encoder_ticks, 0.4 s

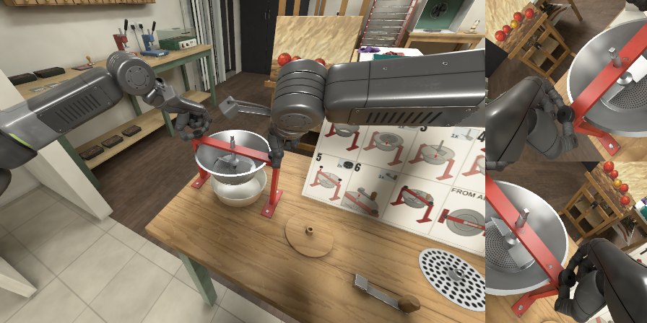R joints 131 19 -106 101 82 -73 83, 521 -4 986, 0 0 -100, 100 3 0, 10, tips 16 29 106, 18 63 107, 7 43 69, -10 40 62, -21 40 56. L joints 109 50 -83 89 92 -68 6, 594 220 986, 1 0 -100, -83 56 -1, 9, tips 17 -30 106, 18 -65 106, 6 -44 69, -10 -40 61, -21 -39 56. Torso joints 188. Base. Camera 161 15 1280, 75 13 -65, 15 -99 -2
3540,2259,839,3201,2980,1221,2995,10,16,29,106,18,63,107,7,43,69,-10,40,62,-21,40,56,3288,2617,1105,3058,3097,1277,2120,9,17,-30,106,18,-65,106,6,-44,69,-10,-40,61,-21,-39,56,188,0,0,2048

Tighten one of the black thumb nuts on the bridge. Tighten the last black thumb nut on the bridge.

3557,2100,800,3051,3095,983,3377,0,19,49,97,22,45,97,7,43,65,-10,42,57,-21,41,53,3235,2514,1187,2800,3346,1100,1503,0,19,-49,96,21,-47,98,6,-44,64,-10,-41,57,-21,-40,52,189,0,0,2048
